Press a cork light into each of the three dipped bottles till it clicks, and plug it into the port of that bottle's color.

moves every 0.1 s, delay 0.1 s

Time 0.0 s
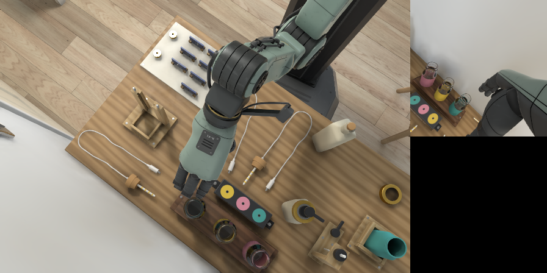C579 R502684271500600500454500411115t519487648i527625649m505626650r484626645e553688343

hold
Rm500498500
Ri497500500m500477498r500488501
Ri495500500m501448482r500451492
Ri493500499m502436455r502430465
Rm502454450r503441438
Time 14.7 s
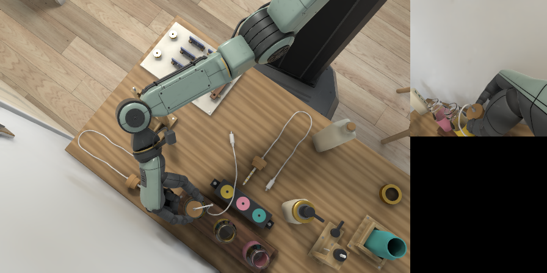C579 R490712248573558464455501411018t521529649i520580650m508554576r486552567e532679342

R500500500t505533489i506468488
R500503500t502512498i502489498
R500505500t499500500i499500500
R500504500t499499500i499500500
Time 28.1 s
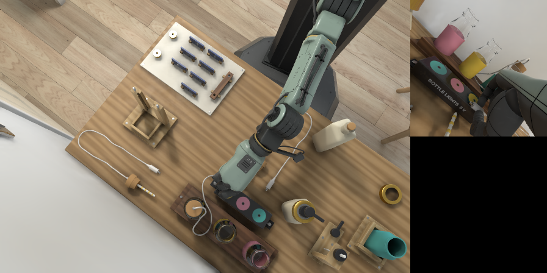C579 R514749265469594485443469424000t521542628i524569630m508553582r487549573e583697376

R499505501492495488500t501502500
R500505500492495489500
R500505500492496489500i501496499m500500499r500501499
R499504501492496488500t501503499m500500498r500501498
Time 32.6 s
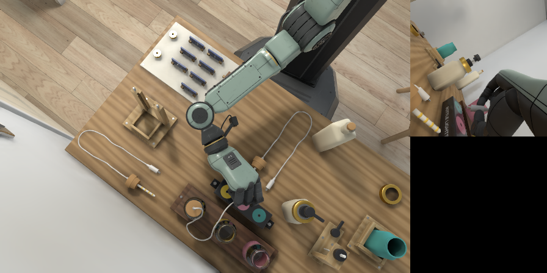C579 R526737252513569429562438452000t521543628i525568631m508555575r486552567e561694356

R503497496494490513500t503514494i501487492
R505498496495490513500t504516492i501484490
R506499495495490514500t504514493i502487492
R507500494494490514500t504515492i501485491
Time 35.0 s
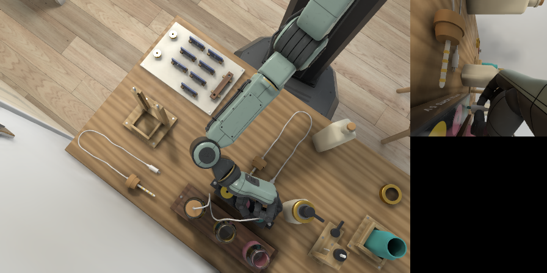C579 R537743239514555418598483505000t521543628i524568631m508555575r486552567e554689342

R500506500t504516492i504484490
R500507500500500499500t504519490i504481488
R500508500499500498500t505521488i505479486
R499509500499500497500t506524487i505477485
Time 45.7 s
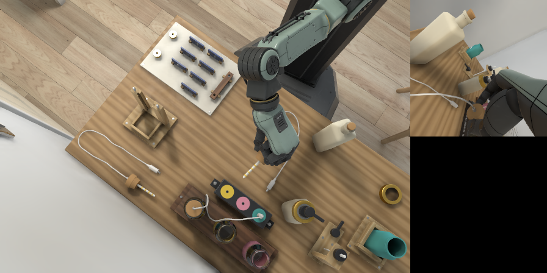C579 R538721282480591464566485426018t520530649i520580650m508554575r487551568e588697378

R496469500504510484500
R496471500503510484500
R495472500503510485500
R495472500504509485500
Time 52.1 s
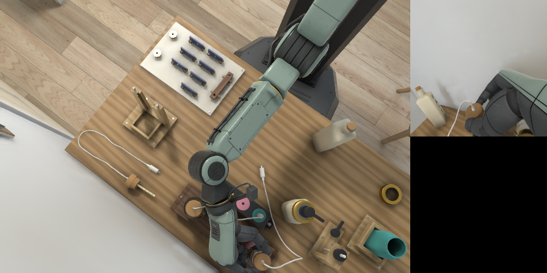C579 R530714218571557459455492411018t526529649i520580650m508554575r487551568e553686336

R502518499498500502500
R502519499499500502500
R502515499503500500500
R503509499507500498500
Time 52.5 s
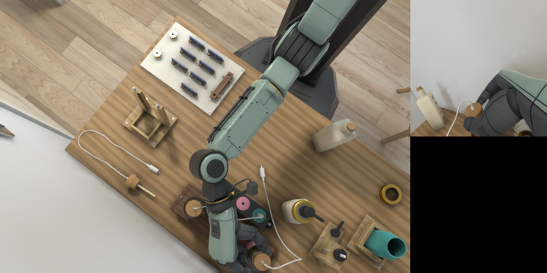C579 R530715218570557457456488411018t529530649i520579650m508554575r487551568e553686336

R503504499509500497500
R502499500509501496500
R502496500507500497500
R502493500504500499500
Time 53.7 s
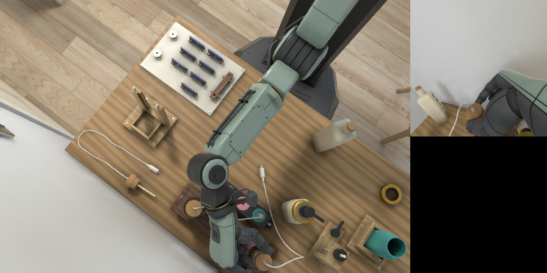C579 R530713218573558464455502411020t522529649i522581651m508554575r487551568e552685335

R495494503i499500500
R491488505t501500499i500500499
R486483507t501498499i500502499
R482479508t500494500i499506500m500499504r500499503
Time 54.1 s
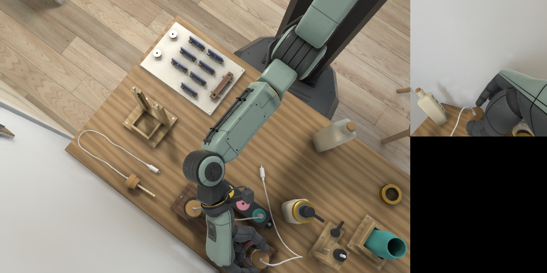C579 R528710219573558464455502411021t521527648i520582650m508554575r487551568e551685335

R482479509t499493500i499510500m500498508r500497507
R485481508t499492500i500511500m500499510r500497508
R491489504t499495500i500507500m500500508r500499507
Ri500503500m500500506r500500505
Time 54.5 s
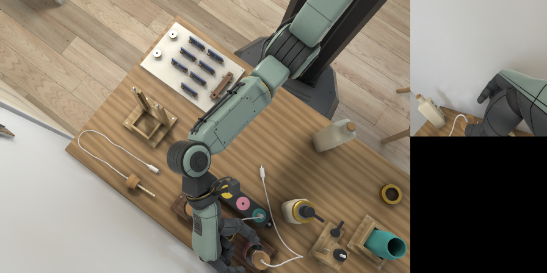C579 R520701223573558464455502411034t520519648i520593650m508552585r487548575e547684335

hold
Rm500500502r500500502
hold
hold
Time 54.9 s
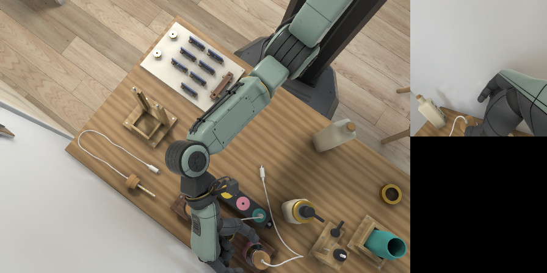C579 R520701223573558464455502411037t520517648i520595650m508552589r487549579e547683335

hold
hold
hold
hold
hold
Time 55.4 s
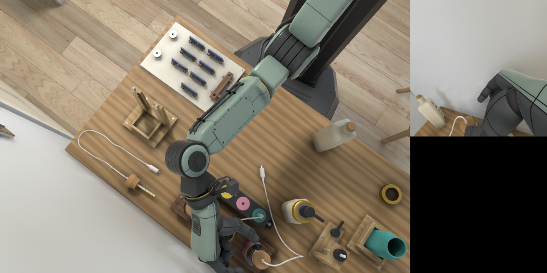C579 R520701223573558464455502411037t520517648i520595650m508552589r487549579e547683335

Ri500501500
Rt500495501i500507501
Rt500484502i500518501
Rt500476500i500525499
Rt500476498i500522497
hold
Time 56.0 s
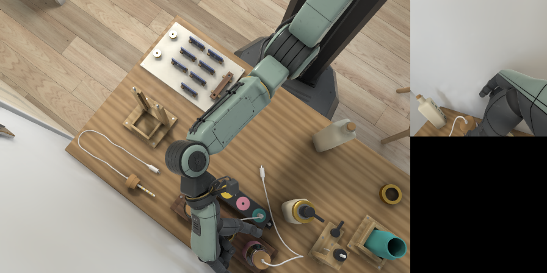C579 R520701223573558464455502411068t520498650i519617650m508552589r487549579e547683335

hold
hold
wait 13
R500495506499498501500t500505501i500495501
R501490513498496503500t500508501i500490502
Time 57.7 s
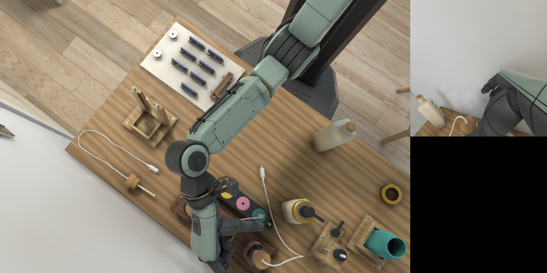C579 R520701223573558464455502411082t520487648i519625648m508552589r487549579e547683335

R506492520495493505500t500510501i500488502
R514497525493490507500t500510500i500488501
R519503528492488509500t500511500i500489500
R520507528491487510500t500511500i500490500
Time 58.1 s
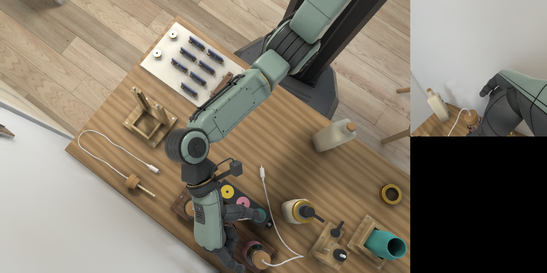C579 R524698233571562468467490406062t520500649i519610650m508552589r487549579e551687341

R520510527491487510500t500509499i500490494
R519512526492487511500t500510493i501490488
R519513526492487511500t501511485i502491484
R518514525492487511500t501510483i502492486
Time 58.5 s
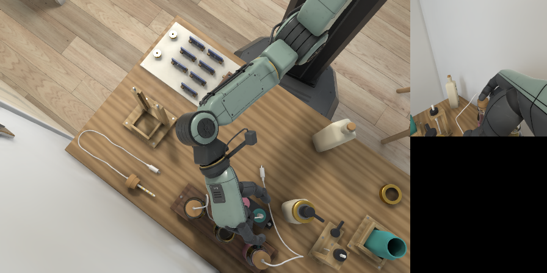C579 R533703245565570473488474404040t520514645i520595641m508552589r487549579e557691349

R517514525492487511500i502491492
R517514525492487511500t501506494i501491497
R516514525492487511500t501507497
R515514525493488512500t501510498i501495500
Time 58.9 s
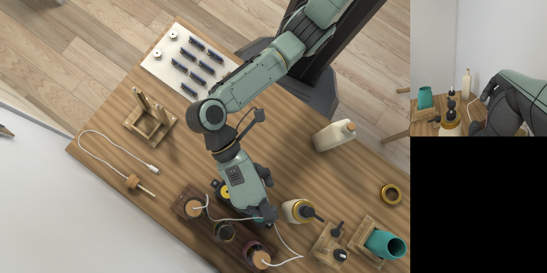C579 R540710256557578475512461409025t522524630i523583630m508552589r487549579e563694355

R515514526493488512500i500496500
R515514526493487512500t500503500
R513514526494487512500
R512514526494488512500t500501500
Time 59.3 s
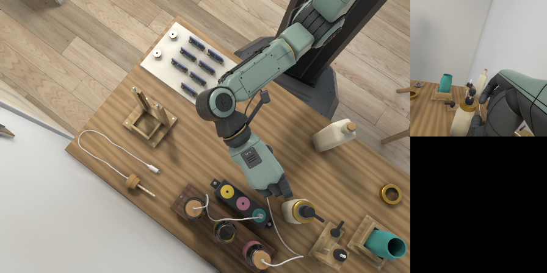C579 R546716267547585475534456417014t522532628i523579631m508552589r487549579e568696360

R512513527494488512500t500499500i500498500
R512513527495487513500t501504498i501494498m500500498r500500498
R510513526496487513500t500502500i500501500m500500501r500500501
R508513526496487512500i500502500m500500501r500500501
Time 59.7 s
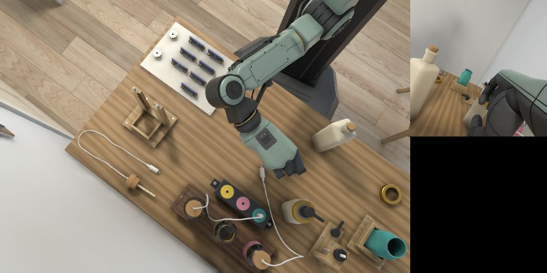C579 R551723280532591474560459431011t522534628i524575630m508552588r487549578e576697368

R506513524496486512500
R504514521497486512500
R499514512498486512500
R494515502499485512500
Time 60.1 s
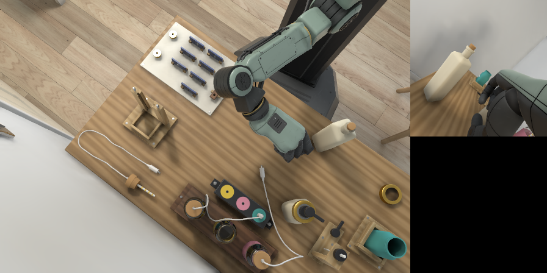C579 R553728289521594474577467446012t522534629i523579630m508552590r487549580e580697371

R490515488500485511500
R487514475500485511500
R484516465501485510500
R483518459502485509500
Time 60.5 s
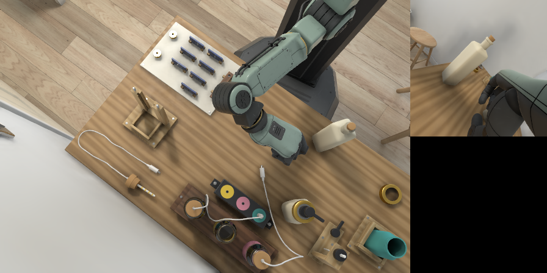C579 R549735285510597476592482466012t522534629i523579630m508552590r487549580e573697364

R485519461502486508500
R488520467502489506500
R492519479502492505500
R496516490501495503500
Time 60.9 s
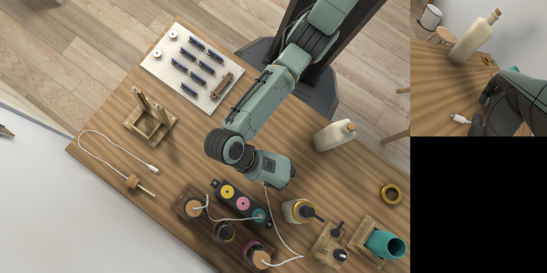C579 R542744269504598481599493486012t522534629i523579630m508552590r487549580e561692346

R499509497
R500503499499500501500
hold
hold
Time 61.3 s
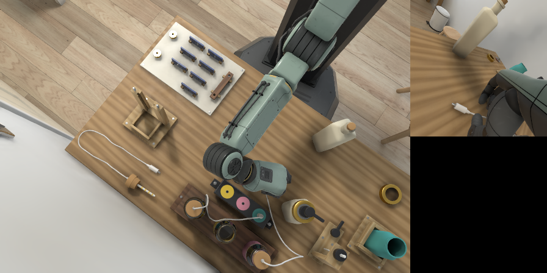C579 R541749266502598482599497490012t522534629i523579630m508552590r487549580e560690343

R501505506500499500500
R502510511500497500500
R502513511500497500500
R500514508500498500500
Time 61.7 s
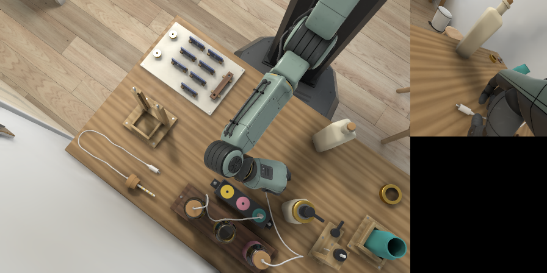C579 R541751268502598482600497493012t522534629i523579630m508552590r487549580e560691344

R500512505
R500509502
R500509501
R500508500
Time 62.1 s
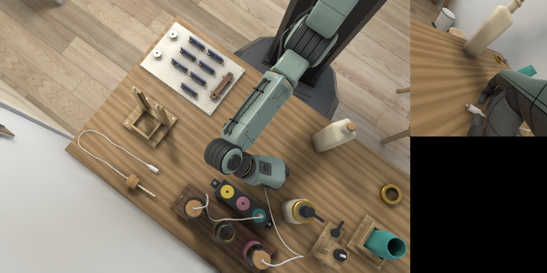C579 R541757270502598482600497494012t522534629i523579630m508552590r487549580e561691345

R500504500
R500501500
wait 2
Rt500503500i500497500
Rt500504500i500496500
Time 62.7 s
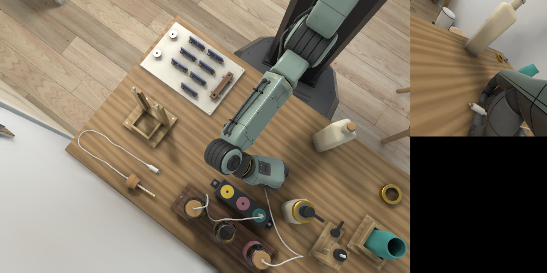C579 R541758271502598482600497494012t522535628i523579630m508552590r487549580e561691345

Rt500504500
Ri500496501
Ri500496501
R500501500t500501500i500496501
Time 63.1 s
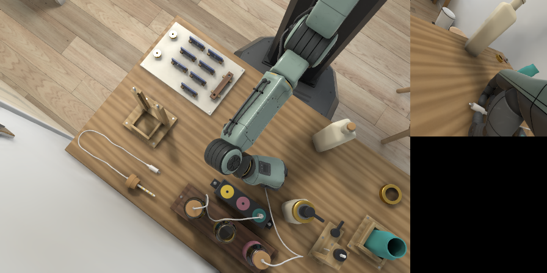C579 R541758271502598482600497494005t522539628i524573630m508552590r487549580e561691345

Rt500502500i500495500
Rt500503500i500495500
Rt500503500i500496500
Rt500500499i500500501
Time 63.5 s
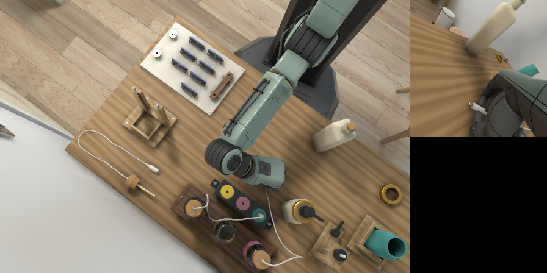C579 R541758271502598482600497494001t522541629i524569630m508552590r487549580e561691345

Rt500502499i500498499m500500498r500500498
Rt501504498i501496498m500499496r500500496
Rt501505498
Rt501506498i501495498m500500496r500500496
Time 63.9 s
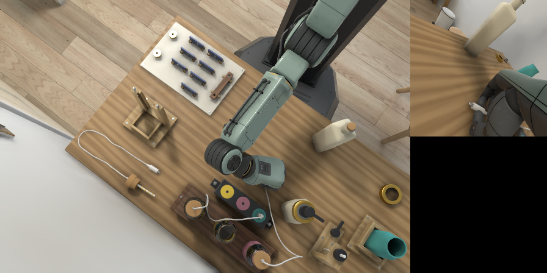C579 R541758271502598482600497494000t522541628i525569630m508552587r487549577e561691345

Rm500500496r500500497
Rm500500496r500500497
Rm500500496r500501497
R500499500500501500500m500500496r500501497
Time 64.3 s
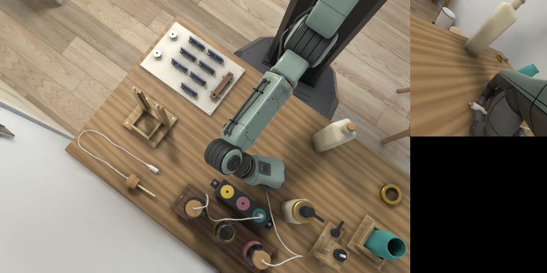C579 R541758271502598482600497494000t522542628i525569630m508552581r487549573e561691345

R499496499500504500500
R498494498501509501500t500504499i500496499m500501497r500501497
R498493498501513501500t500502499i500497499
R498493497500516501500t500501499i500498499m500501500r500501499
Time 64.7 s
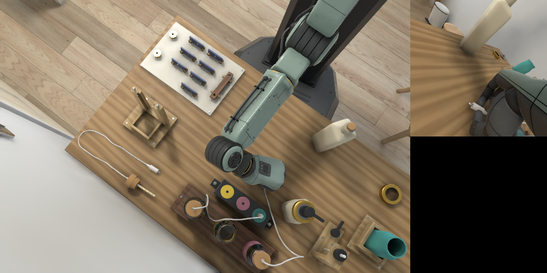C579 R541757270500599483599498485000t522542628i524569630m508552578r487550569e562692346

R498494497500518502500m500500502r500500501
R499496497500518502500t501502499r500500502
R500497497499518502500t501503499m500500502
R500498497499518502500
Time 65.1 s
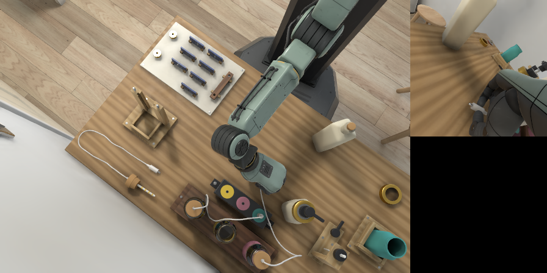C579 R540754269493599485591500458001t522541628i524569630m508553579r487551570e566694352

R500498498498518502500
R500496498498518503500
R499495499498518503500
R499495499498518502500t500502499
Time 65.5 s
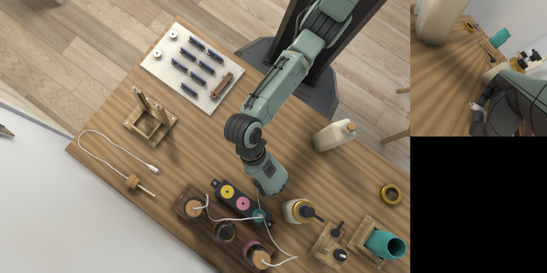C579 R539753268484598486573502432001t522541628i524569630m508553580r487551571e574696361

R498495499497518502500
R496495498497518502500
R495494498497518502500
R494494498496518503500
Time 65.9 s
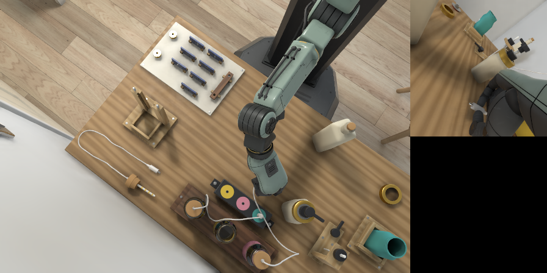C579 R537750267478597488551501414001t522541628i524569630m508553580r487551571e579697368

R495494499496518503500
R494494499496518502500t501503499i501497499m500500499
R492494499496518502500t501504498i501496498m500501498r500500499
R491494498495517502500i501495498m500501497r500501498
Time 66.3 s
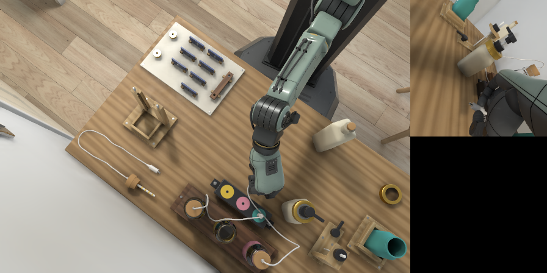C579 R534748267473596489529497404001t522541628i525569630m508553580r487551571e582697373

R491495498495517501500i500496499r500501497
R491495498494518501500i500496498m500500498
R490495499494518501500t500504499
R489495499494517501500i501496498
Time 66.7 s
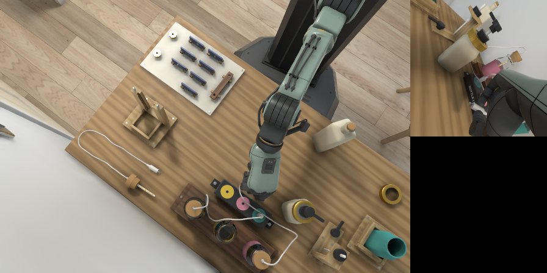C579 R529745266468594490498489401001t523541628i524568630m508554576r487552568e585697377

R488495499494517500500t500505498
R488496499494516500500i501495498
R487497499493516499500t501506498
R485498499493517499500
